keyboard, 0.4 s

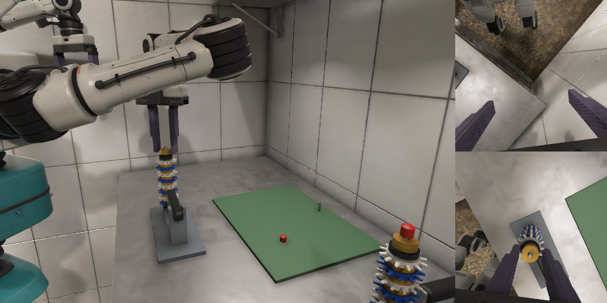R -171 212 750, 0 100 0, 97 0 -25, 40. L -473 72 937, 0 100 0, -92 0 39, 128. Base. Camera 1272, 0 29 96, 100 1 0

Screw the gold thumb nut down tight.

R> a1 f1 w1 q25
